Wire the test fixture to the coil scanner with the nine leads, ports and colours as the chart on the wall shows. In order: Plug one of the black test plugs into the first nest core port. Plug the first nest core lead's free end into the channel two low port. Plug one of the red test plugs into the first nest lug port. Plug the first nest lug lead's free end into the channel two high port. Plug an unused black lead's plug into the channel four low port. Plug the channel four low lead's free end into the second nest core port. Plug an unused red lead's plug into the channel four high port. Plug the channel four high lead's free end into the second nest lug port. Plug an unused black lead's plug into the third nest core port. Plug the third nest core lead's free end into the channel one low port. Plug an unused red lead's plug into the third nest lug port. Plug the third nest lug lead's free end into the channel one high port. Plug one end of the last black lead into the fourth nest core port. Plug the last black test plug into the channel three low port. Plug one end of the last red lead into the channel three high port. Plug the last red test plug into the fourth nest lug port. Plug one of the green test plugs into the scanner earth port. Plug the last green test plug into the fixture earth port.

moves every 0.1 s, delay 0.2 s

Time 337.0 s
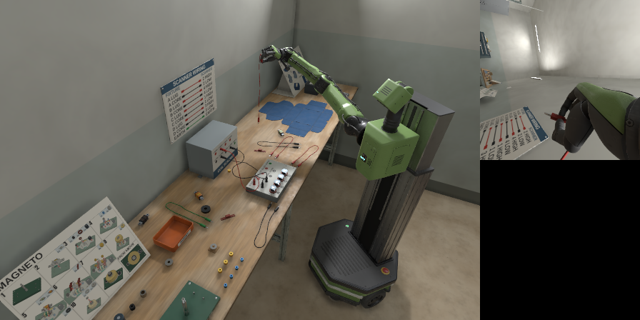C537 R524637668409523466505425435001t518535606i520556608m507545562r490544555e615671661

R499509495504498502500
R498508495504498502500
R498508495504498502500
R498510493505498503500
R497512491506497503500
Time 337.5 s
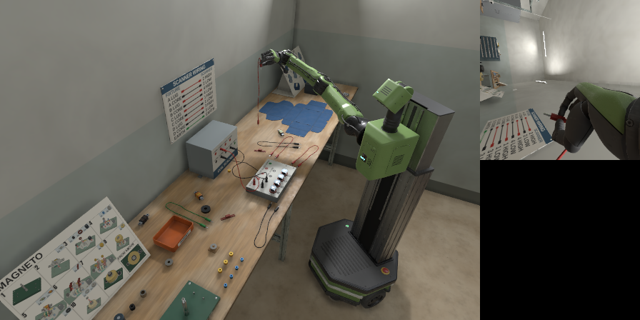C537 R523642665409522465510430429001t518535606i520556608m507545562r490544555e614673661

R495516488508496505500
R494519484511495507500
R492522480513495508500
R491523477514494509500
R492523475514493511500
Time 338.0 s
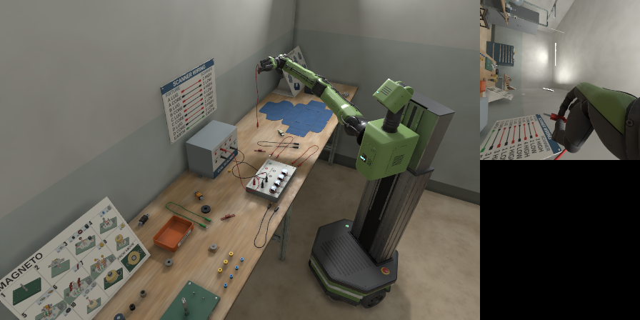C537 R520651658410519461523445420001t518535606i520556608m507545562r490544555e612676661

R492523474513493512500
R492522472513493512500
R493520472513493512500
R494519471512493513500t501507496i500492495
R495519470511493514500t501506497
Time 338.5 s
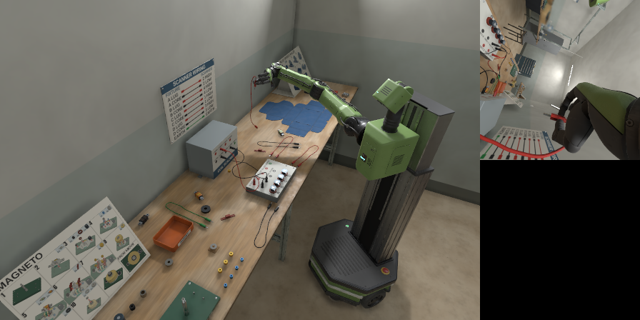C537 R516663643412509454543474413001t518535606i520556608m507545562r490544555e610680660

R495519470511494514500
R496518470511494514500t500509496i502491495
R496518468511494515500t500511495i502489494
R496519468511495515500t501512494i503487493
R496520468510496515500t501511495i501489494
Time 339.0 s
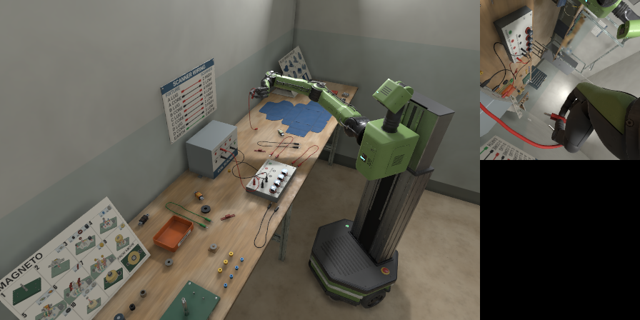C537 R513673626417495444555506417001t518535606i520556608m507545562r490544555e608682660

R495521468510497516500t501513493i500487492
R494523469510498516500t501515492i503485491
R494524469511499516500t502517490i503484489
R493524469511501515500t502519489i503482488
R493524470511502515500t502520488i503481487
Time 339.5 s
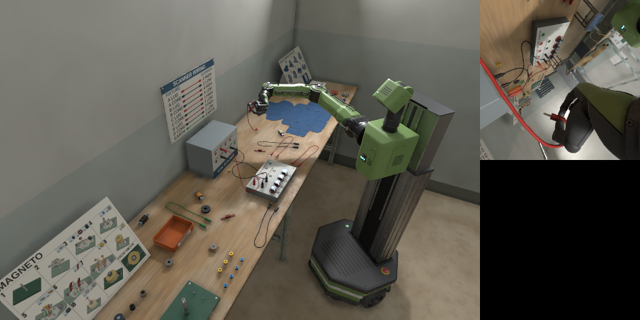C537 R511685608423482438553538424000t518535606i519555608m507545562r490544555e607683659

R493522473512503515500i504481487
R493520475512505514500
R493518477513506513500
R494516479513506513500
R495515481513506512500
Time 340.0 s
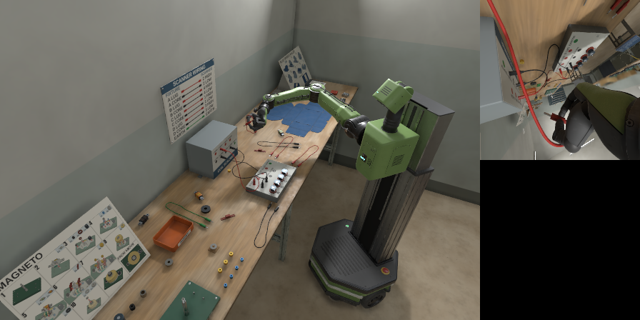C537 R507696594425474439533566432000t518535606i519555609m507545562r490544555e606681658

R496514483513507511500
R497514484514507511500
R499514485514506511500
R501514487515506511500
R501514490515506510500t502519489i504482488
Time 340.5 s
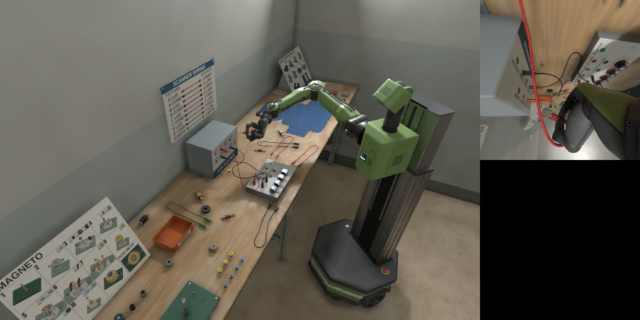C537 R506704584424472441508586449000t518535606i519555609m507545562r490544555e604677657

R502514493516506508500t502516491i504485490
R501516496517505506500t502515492i503486491
R495516501518504503500t501512494i502488493
R488518506517503499500t501511494i502489493
R482515510515501496500
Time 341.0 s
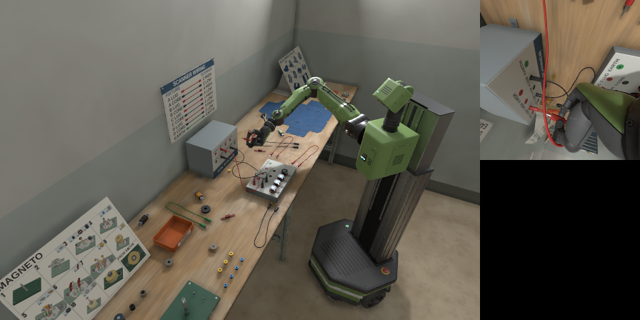C537 R505713582422479441491597478000t518535607i519555609m507545562r490544555e600668652

R480512510513500494500t501511495i499490494
R482507508511500495500t502512494i498489493
R486504505508500496500t502511495i499490494
R492501502
R497501500502501499500
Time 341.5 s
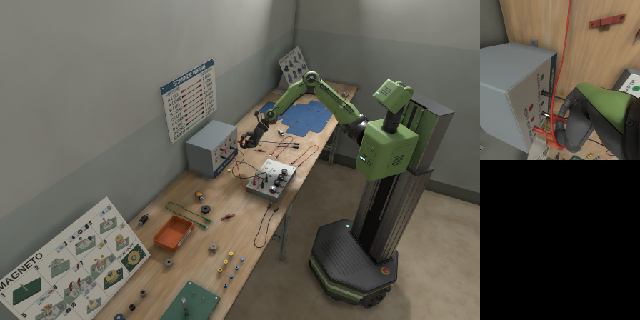C537 R496720586421499439498600501000t517535607i520555609m507545562r490544555e592657640

R499500500t501511494
hold
hold
hold
R499501500500498496500
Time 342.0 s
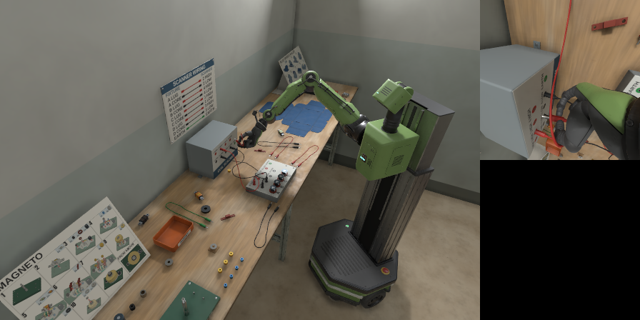C537 R495720586421500439499600502000t516534607i524554609m507545562r490544555e591656638

R498501501500496493500
R498501501500495491500
R499501500500495491500
R500500500501496491500
R500499501501496491500
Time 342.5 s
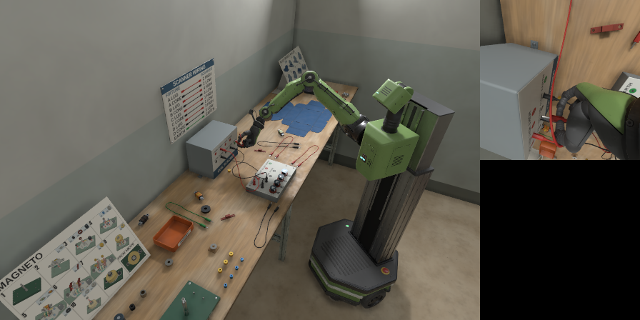C537 R495721586425510434511599502000t516534607i523554609m507545562r490544555e589654635

R501498501501495490500
R501498501501496490500
R500497501502496490500
R500497501502497491500
R499498501502498493500
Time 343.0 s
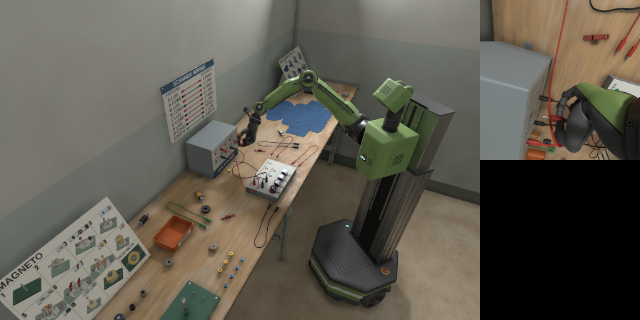C537 R495720587434524429528596506000t516534607i523554609m507545562r490544555e585651629

R499498501502498495500
R499498501
R499499500501500499500
hold
R500500500500500500500
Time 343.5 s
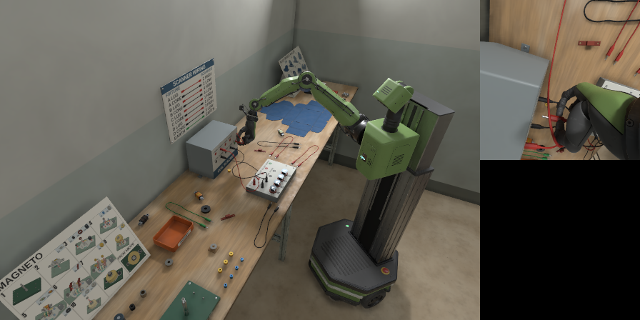C537 R495720587438532428536593510000t516534607i523554609m507545562r490544555e583650625

hold
R498500501501499499500
R495500502503499497500
R494500502504499496500
R496500502503499497500
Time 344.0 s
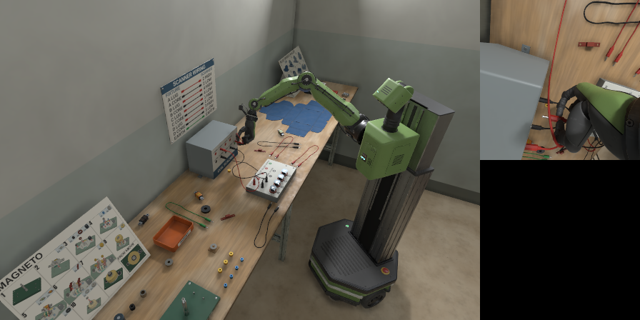C537 R494720588439535429538592513000t516534607i523554609m507545562r490544555e582650623

R497500501
R498500501501500500500
R497500501
R497500501501501500500
R497500501
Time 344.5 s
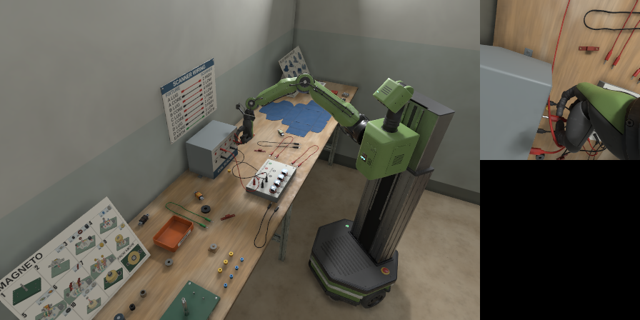C537 R492720589441539430540590516000t516534607i523554609m507545562r490544555e580651620

R498500501500500501500
R498500500500500501500
hold
hold
hold
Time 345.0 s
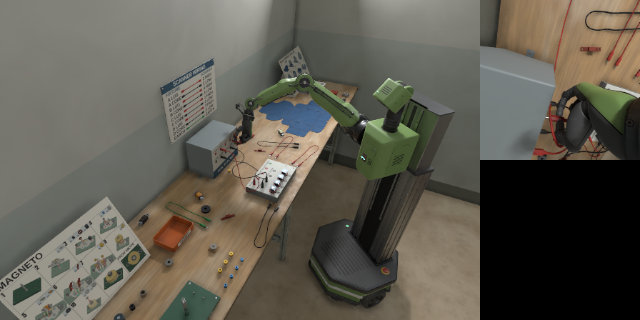C537 R491721589440539430539590517000t516534607i523554609m507545562r490544555e579651620

R498500501500500500500
R498500501500500501500
hold
R499499500500500500500
hold
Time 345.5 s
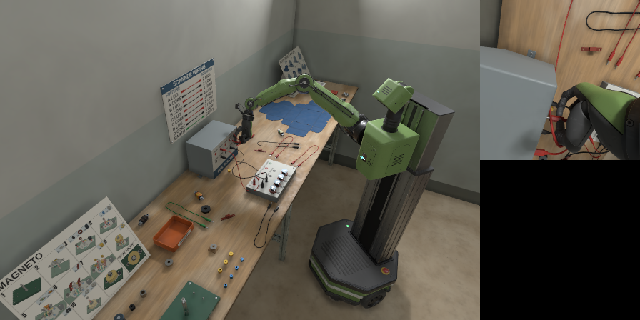C537 R491721590439539431539591517000t516535607i523554609m507545562r490544555e579651620

R499500500t503512493i498489493
Rt503515491i498487491m500500501
R498500501500501501500t503514492
R497500502t504515492i503486491
R496500502501501501500t504517490i503484489
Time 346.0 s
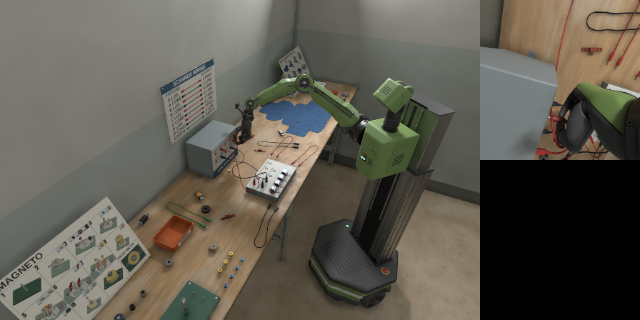C537 R490720590439539431538591517001t515534607i519555609m507545563r490544555e579651619

R496501502t505519489i504483488
R496501502t505520487i504481486
R496500501501501501500t505521487
R497500501
R497499502
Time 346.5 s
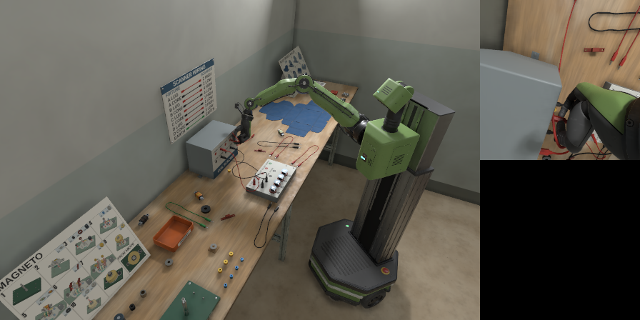C537 R489720590437539433537591518000t515535607i519555609m507545563r490544555e578651618

R497499503
R498500504
R497501505
R497501504500501500500
R496501502
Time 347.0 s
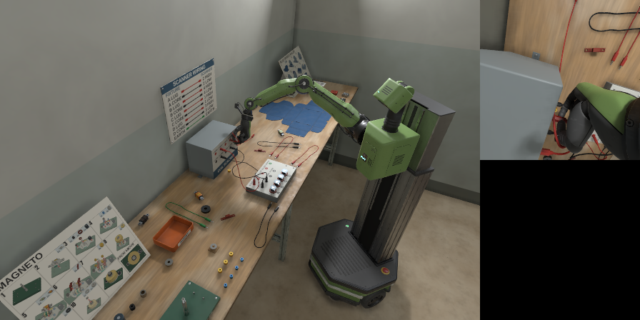C537 R488720591437539433537591518000t514535607i519555609m507545563r490544555e578652618

R496501501501500501500
R495501501
R495499502
R495499503500501500500
R495499504
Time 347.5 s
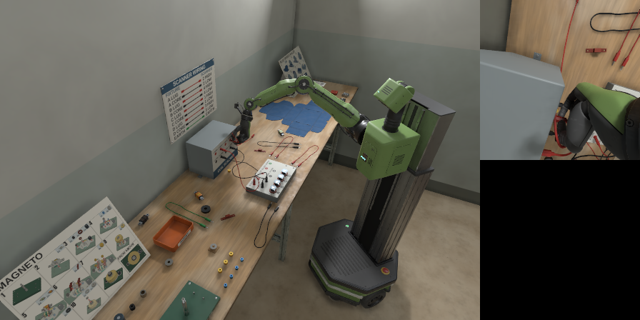C537 R488720591436539434536591520000t514535606i519555609m507545563r490544555e578652617

hold
R497500503
hold
hold
R500500501499500500500t506518489i504483487r500499501
R503500501498499499500t505509496i502493493m500499505r500498504
